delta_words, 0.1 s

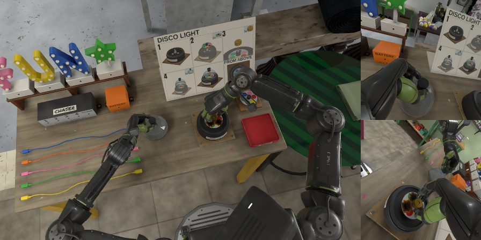R 101 986 459, 0 100 3, -92 1 -39, 26, tips 16 28 124, 24 68 125, 7 69 126, -10 43 56, -22 41 51. L -153 990 441, 70 61 38, 48 0 -88, 10, tips 15 -29 124, 15 -63 126, 6 -45 63, -10 -43 56, -22 -42 51. Base. Camera 1084, -4 91 41, 100 4 0

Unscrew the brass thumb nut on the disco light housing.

R left 1 up 1 near 3 tipnear 1 cw 24 tipleft 1 open 1t500499500i500499500m500500500r500500500l501500501 L right 0 tipaway 0 close 10t501489497i501512497m500500500r500500500l500500500 B500500500
